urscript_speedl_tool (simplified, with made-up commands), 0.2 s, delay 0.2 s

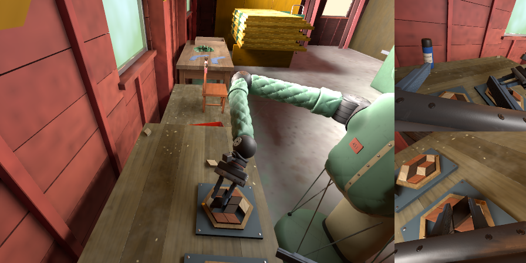R 93 584 401, -46 60 -65, -82 0 58, 34. L 155 418 112, -87 11 49, 50 12 86, 110. Base. Camera 657, 2 59 81, 100 -3 0

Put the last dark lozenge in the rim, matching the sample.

right: speedl(in_tool([-0.001, -0.003, 0.001, 0.00, 0.00, 0.00]), a=5)
right: rq_move(186)
left: speedl(in_tool([0.000, 0.000, 0.000, 0.00, 0.00, 0.00]), a=5)
left: rq_move(0)
set_base([0.000, 0.000, 0.00])
